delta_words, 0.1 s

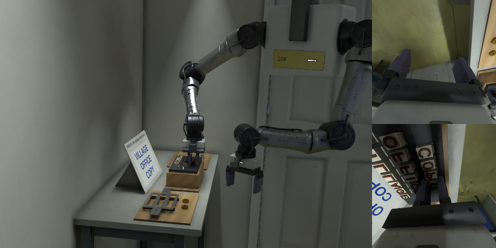R 50 520 1767, 0 100 0, 99 0 -14, 19. L 212 474 1353, 0 100 0, -79 0 62, 94. Base. Camera 612, 1 19 98, 100 -3 0

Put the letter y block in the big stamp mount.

R left 1 down 1 tipaway 0 open 15 L right 0 B500500500
